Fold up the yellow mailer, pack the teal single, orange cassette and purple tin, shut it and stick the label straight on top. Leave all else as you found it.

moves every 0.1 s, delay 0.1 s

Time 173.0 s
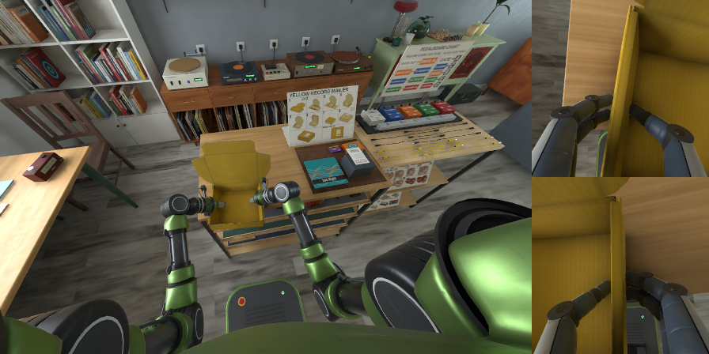C554 R491687349484592535598511515013t500482644i512512644m488512644e548658254 L437688340504592539598489515019t500519644i512484645m488482645e440658235 E490554

R502499499499500508500t500521490i500485494m500488496 L498499499501500492500t500476489i500515494m500517494
R502499499499500506500t500523489i500483493m500486495 L498499499501500494500
R501499499t500523488i500482493m500485494 Lt500476488i500516494m500518494
Rt500518491i500484493m500485494 Li500516494m500519494
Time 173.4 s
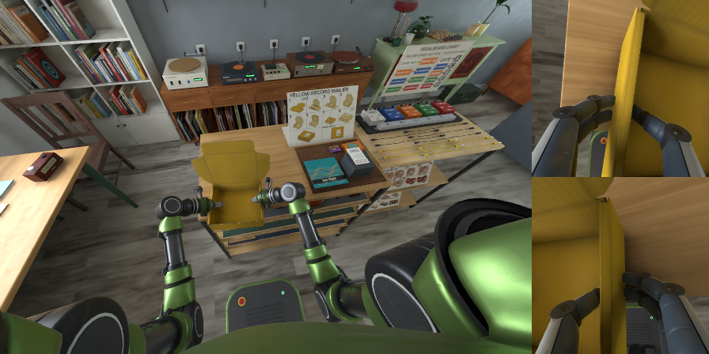C554 R492687349476591534597520515004t500488642i512509643m488510643e549658252 L437688340512591540597481515012t500514643i512487643m488484644e439658235 E490554

Rt500520490i500482492m500483493 Lt500478489i500516494m500519493
Ri500481492 L502499499i500517493m500520492
hold
hold
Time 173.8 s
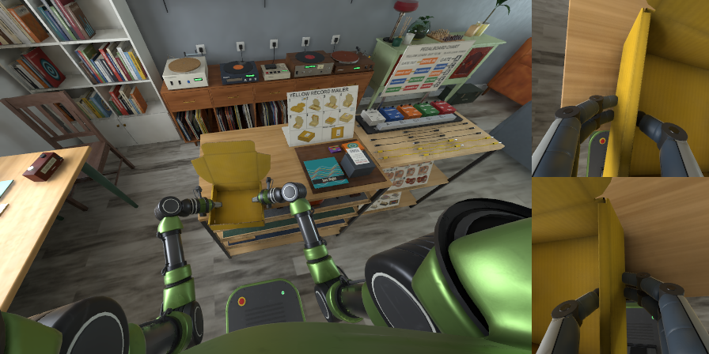C554 R492687349476591534597520515004t500488642i512509643m488510644e549658252 L436688340512591540597480515004t500509642i512490643m488487644e440658235 E490554

R502499504500499501500 L505499503500499499500
R505499510500498501500 L508499507500498499500
R509500520500497501500 L514499514501497499500
R513500529500495500500 L518500520501496499500
